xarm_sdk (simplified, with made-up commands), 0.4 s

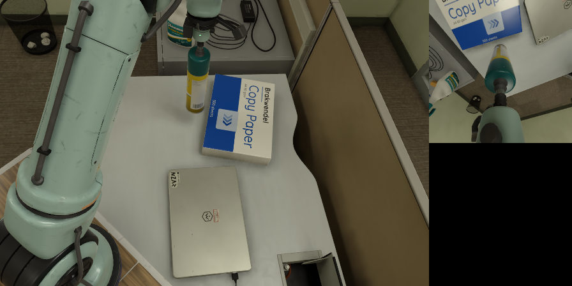R 785 105 317, 0 0 -100, -85 -52 0, 0. Camera 308 -278 921, 44 26 -86, 65 -75 10
arm.set_servo_cartesian([784.8, 105.0, 317.1, 180.0, -0.2, -58.7])
arm.set_gripper_position(0)

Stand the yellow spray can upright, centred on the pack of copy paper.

arm.set_servo_cartesian([877.4, 62.4, 312.3, 180.1, -0.3, -58.7])
